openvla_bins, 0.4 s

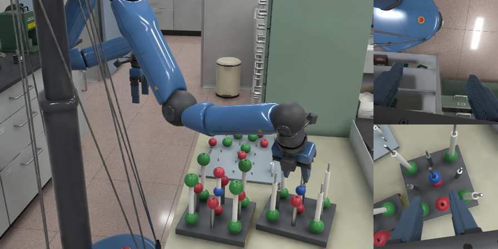R 286 127 1142, 26 63 73, 85 21 -48, 41. L -185 -116 1771, 0 91 40, 27 -39 88, 94. Base. Camera 761, 0 -91 -41

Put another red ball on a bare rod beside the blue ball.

116 79 165 132 139 131 110 128 128 128 128 128 128 255 128 128 128
